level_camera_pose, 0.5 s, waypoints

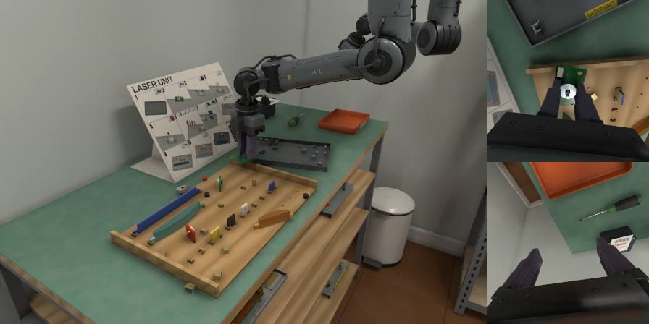R 386 296 1473, -36 88 31, -65 0 -76, 94. L 9 426 934, -1 100 0, 66 0 -75, 27. Base. Camera 499, 0 44 90, 100 0 0
R596574618464588531435500424094 L502607484499600500566500425027 B500500500

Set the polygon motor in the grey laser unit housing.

L524606512500600500517500401000
